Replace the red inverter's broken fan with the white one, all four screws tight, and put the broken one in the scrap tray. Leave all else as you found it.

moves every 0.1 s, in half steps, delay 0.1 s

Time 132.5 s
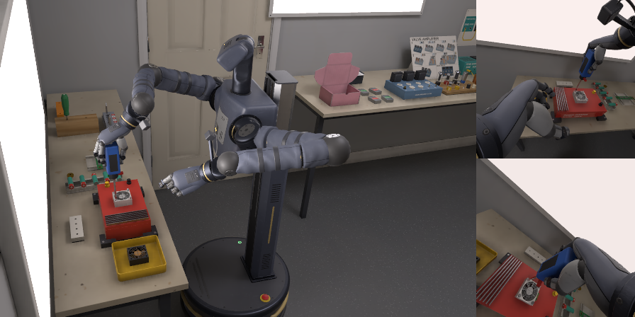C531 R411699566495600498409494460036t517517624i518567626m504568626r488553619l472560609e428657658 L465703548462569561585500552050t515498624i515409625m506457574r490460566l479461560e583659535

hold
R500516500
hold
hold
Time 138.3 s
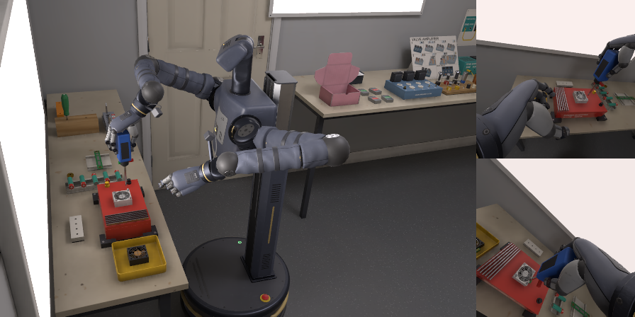C531 R418694580494600499410494456036t517517624i519567626m503567626r488553620l472560609e425653670 L465703547462569561585500552050t515498624i515409625m506457574r490460566l479461560e583659535

R502508504
hold
hold
hold
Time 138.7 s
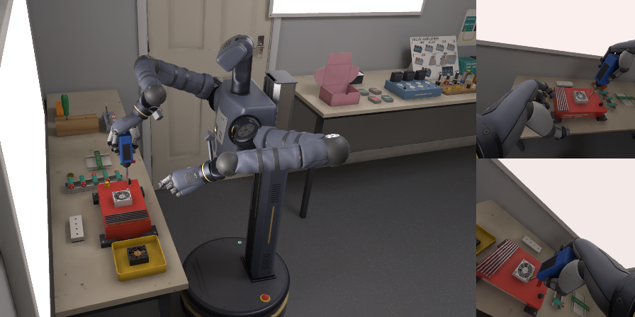C531 R419696581494600500409495459036t517517624i519567626m503567626r488553620l472560609e424653670 L465703547462569561585500552050t515498624i515409625m506457574r490460566l479461560e583659535

R500500500498496500500
R502500500496494500500
R502500500496496500500
hold
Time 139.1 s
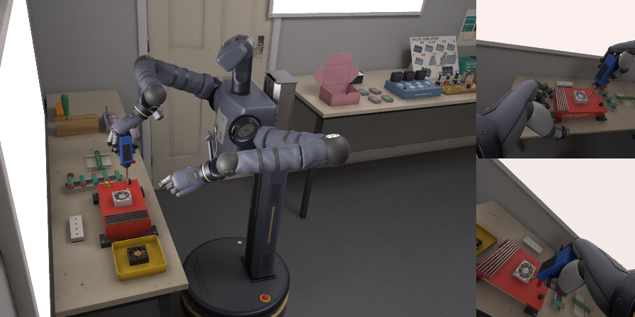C531 R419697581494600499410494457036t517517624i519567626m503567626r488553620l472560609e424654671 L465703547462569561585500552050t515498624i515409625m506457574r490460566l479461560e583659535

hold
hold
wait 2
R500502500
R498508500
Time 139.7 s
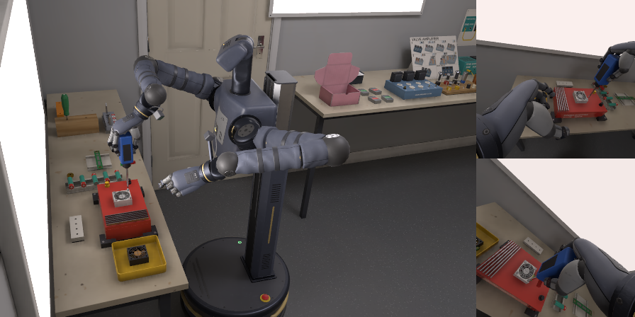C531 R419697581494600498410493457036t517517624i519567626m503567626r488553620l472560609e423654672 L465703547462569561585500552050t515498624i515409625m506457574r490460566l479461560e583659535

R498512500
R500512502
R502510502
R500514502
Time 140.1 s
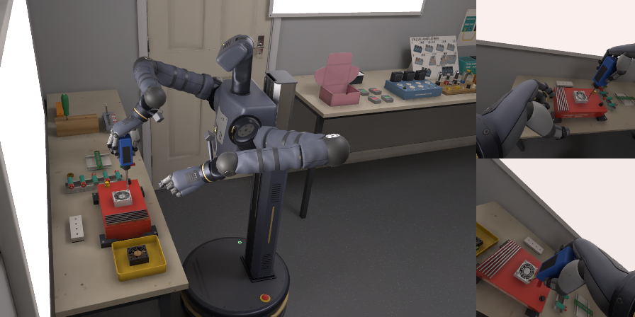C531 R419699581494600498410493457036t517517624i519567626m503567626r488553620l472560609e423655672 L465703547462569561585500552050t515498624i515409625m506457574r490460566l479461560e583659535

R500516500t501541486m502486494
hold
R500516500
R500518500
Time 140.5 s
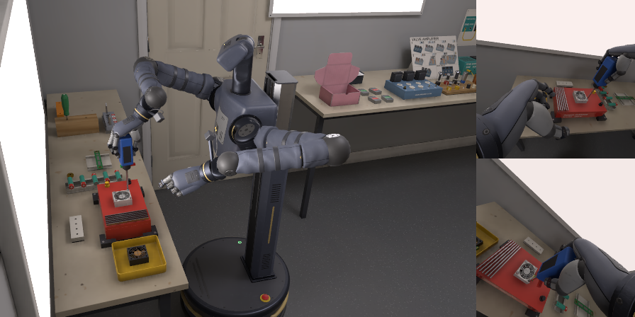C531 R419699581493600497410493457036t516517624i519567626m504568626r488553620l472560609e423655672 L465703548462569561585500552050t515498624i515409625m506457574r490460566l479461560e583659535

Rt503541486r500501501
hold
hold
Rr500503501
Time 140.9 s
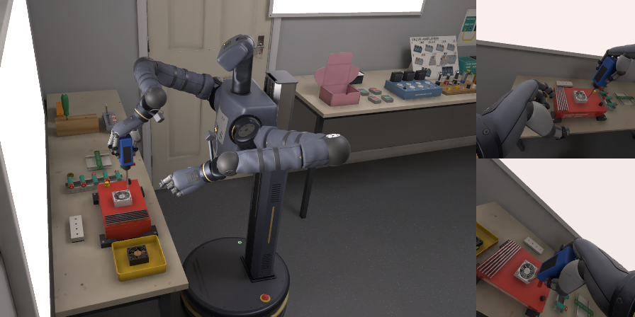C531 R419699581493600497410493457036t516517624i520567626m504568626r488553620l472560609e423656672 L465703548462569561585500552050t515498624i515409625m506457574r490460566l479461560e583659535

hold
hold
Rt504541486r500501500
R500518500
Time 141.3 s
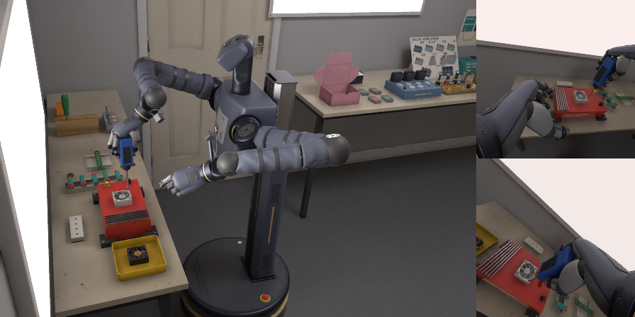C531 R419699581493600497410493457036t516517624i520567626m504568626r488553619l472560609e423656672 L465703548462569561585500552050t515498624i515409625m506457574r490460566l479461560e583659535

Rr500499500
hold
hold
Rm500486495r500502501
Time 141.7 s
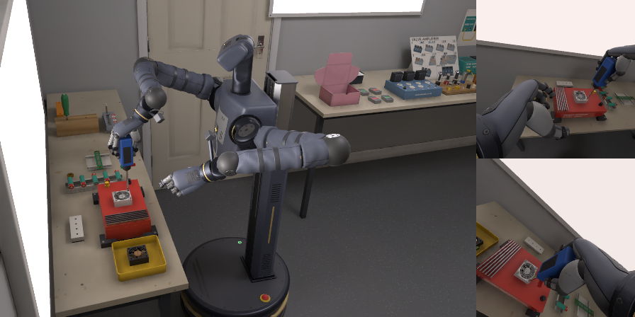C531 R419699581493600497410493457036t516517624i520567626m504568626r488552619l472560609e423656672 L465703548462569561585500552050t515498624i515409625m506457574r490460566l479461560e583659535

hold
hold
R498518500
hold
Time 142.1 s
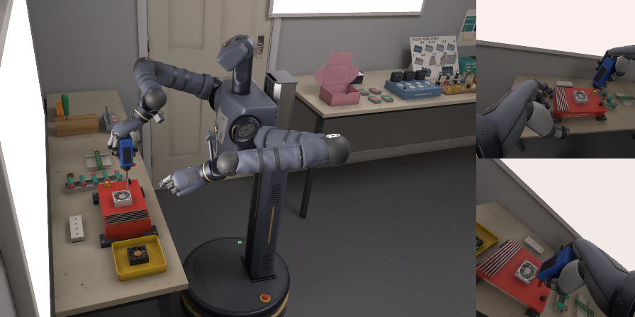C531 R419700581493600498410493457036t516517624i519567626m503568626r488553619l472560609e423656672 L465703548462569561585500552050t515498624i515409625m506457574r490460566l479461560e583659535

R500518502
hold
hold
hold
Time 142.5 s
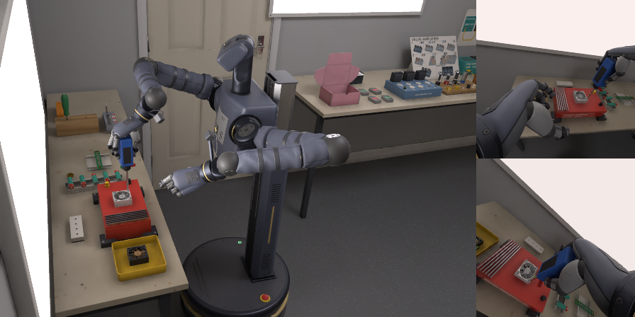C531 R419700581493600497410493457036t516517624i519567626m503568626r488553619l472560609e423656672 L465703548462569561585500552050t515498624i515409625m506457574r490460566l479461560e583659535

hold
hold
R498516500
hold
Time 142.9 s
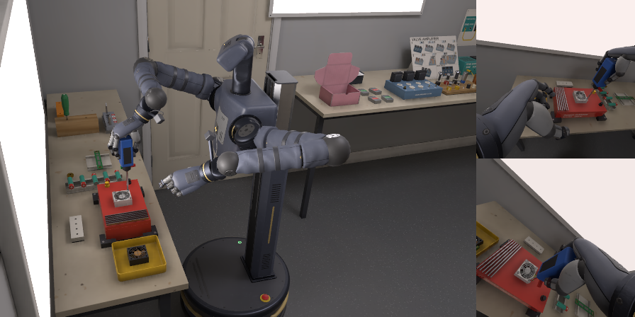C531 R419700581493600497410493457036t516517624i519567626m503568626r488553619l472560609e423656672 L465703548462569561585500552050t515498624i515409625m506457574r490460566l479461560e583659535

hold
Rt506541486r500499500
hold
R498518502
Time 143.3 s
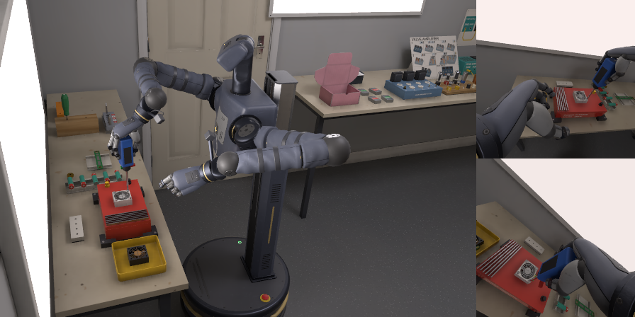C531 R419700581493600497410493456036t513517624i520567626m503569626r488555620l472560609e423656672 L465703548462569561585500552050t515498624i515409625m506457574r490460566l479461560e583659535

L498500500
Rt514541486i500475491m500483494r501496499
hold
Rt518541486r501494498
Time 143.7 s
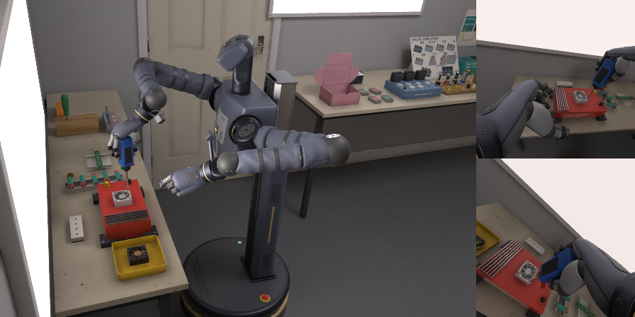C531 R419700581493600497411492455036t508518623i521566626m504571627r487557621l472560609e422656672 L465703548462569561585500552050t515498624i515409625m506457574r490460566l479461560e583659535

hold
Rt518541486r501496498
R500506502
R500492500502502498500t519542485
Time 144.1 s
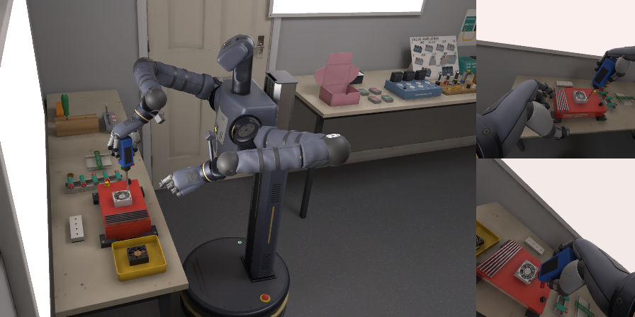C531 R419700581493600497411492455036t510517624i523566626m504571627r487556620l472560609e422656672 L465703548462569561585500552050t515498624i515409625m506457574r490460566l479461560e583659535

R502486500500492498500
R502484502500482498500t519542484i497475490r501495498
R502484502500476500500
R504484500498474500500
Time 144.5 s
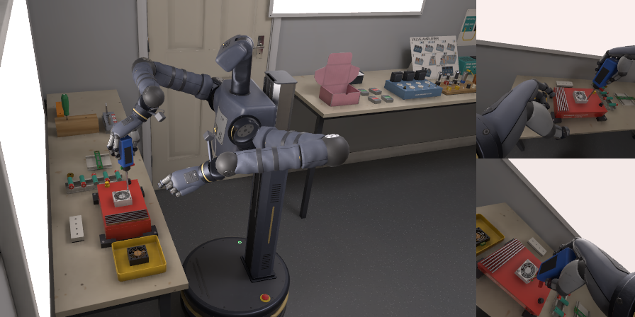C531 R419700581494600498417493445036t515517624i522567626m504569627r488554620l472560609e421657674 L464703547463570561585500552050t515498624i515409625m506457574r490460566l479461560e583659535

R504482500498480500500t514542484m500485494r500501500
R504480500500486500500
R504476500500488500500t500542486m501485494r499504502
R506474500498488500500r500502501
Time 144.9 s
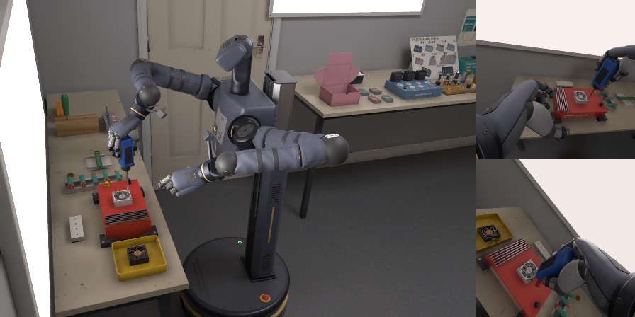C531 R419699581494600497427494432036t521517624i521567626m503567626r488553619l472560609e419659678 L464703547463570561585500552050t515498624i515409625m506457574r490460566l479461560e583659535

R504472498498490500500e500492506
R500494496502490498500e500498500
R489500480502504498500
R483502466502524500500
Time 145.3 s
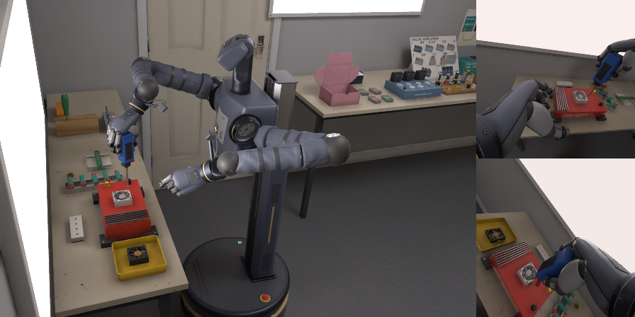C531 R419695580495600495433493427035t520517624i520567626m503567626r488554620l472560609e419658679 L465703548462570561585500552050t515498624i515409625m506457574r490460566l479461560e583658535

R483498458502534500500
R485494458500536500500
R485494462500536500500
R483494464500534500500t501541485m501486494
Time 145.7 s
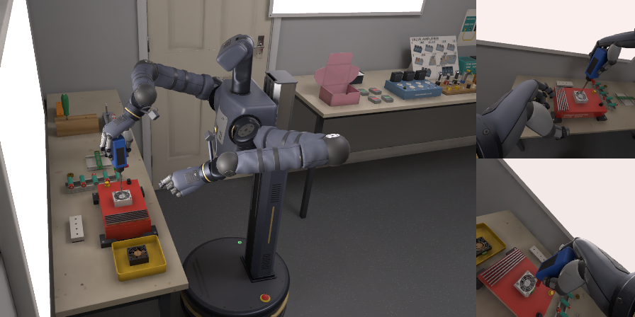C531 R415695571495600498416494446035t520517624i520567626m503567626r488554620l472560609e424657667 L465703547462569561585500552050t515498624i515409625m506457574r490460566l479461560e583658535

R485504474500524500500
R494518486500514502500
R498516494
hold
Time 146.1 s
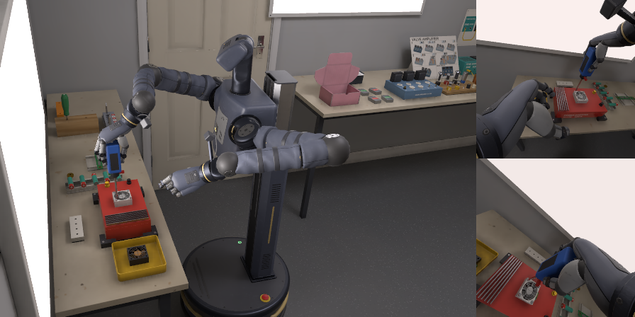C531 R412697566494600499409494460035t520517624i520567626m504567626r488554620l472560609e429657658 L465703547462569561585500552050t515498624i515409625m506457574r490460566l479461560e583658535

R500498502
Rt502541486
hold
R500498502502498500500
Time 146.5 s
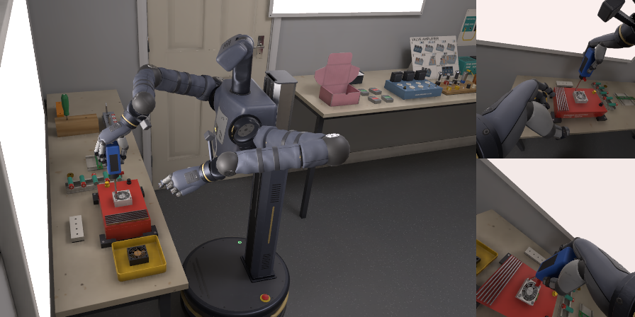C531 R412698566494600499409494460035t520517624i520567626m504567626r488554620l472560609e429658657 L465703547462569561585500552050t515498624i515409625m506457574r490460566l479461560e583658535

R500498506502496502500
R500498506500496502500e500490504
R500498502500498502500
hold
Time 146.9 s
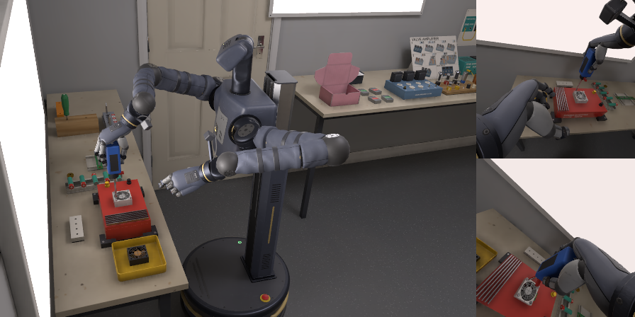C531 R412698566493600499410493458035t520517624i520567626m504567626r488554620l472560609e429657658 L465703547462569561585500552050t515498624i515409625m506457574r490460566l479461560e583659535

hold
hold
R500502502
R500508502
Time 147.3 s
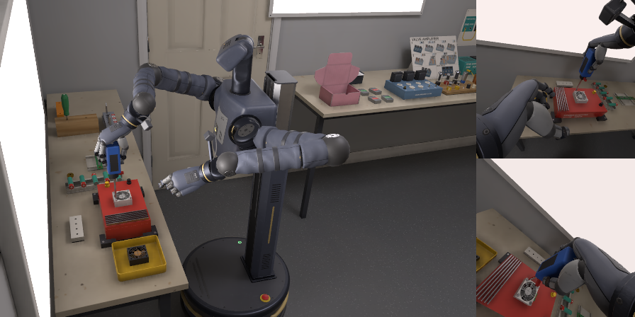C531 R412698566492600500410493457035t520517624i520567626m504567626r488554620l472560609e429656658 L465703547462569561585500552050t515498624i515409625m506457574r490460566l479461560e583659535

R500510500
R500510500t502541485r500499500
R502512500
R500516502
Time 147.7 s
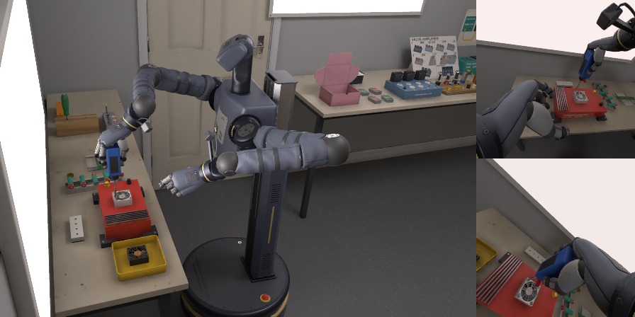C531 R412700566492600499410493458035t521517624i520567626m504566626r488553620l472560609e428657658 L465703547462569561585500552050t515498624i515409625m506457574r490460566l479461560e583659535

R500516500r500502501
R498516500
hold
hold
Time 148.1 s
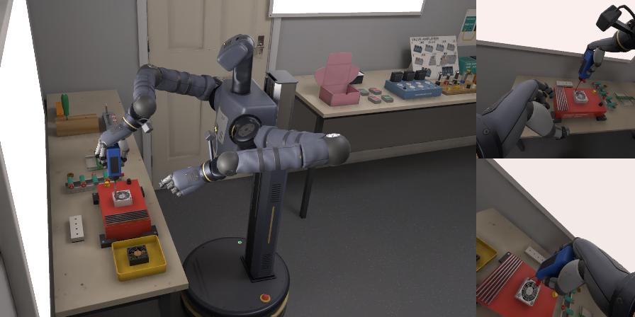C531 R412700566492600499410492458035t521517624i520567626m504566626r488554620l472560609e428658658 L465703548462570561585500552050t515498624i515409625m506457574r490460566l479461560e583658535

hold
Rt503541486r500500499
hold
R498516502t508541486r500496498
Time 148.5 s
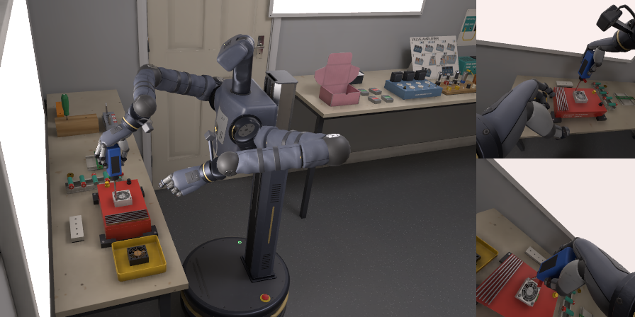C531 R412700566492600499410492457036t515517624i521567626m504569626r488556620l472560609e428658658 L465703548462569561585500552050t515498624i515409625m506457574r490460566l479461560e583659535

Rt512541486i499475491
R496518504t515541485m500482493
hold
Rt516542485m499481493r500499500
hold
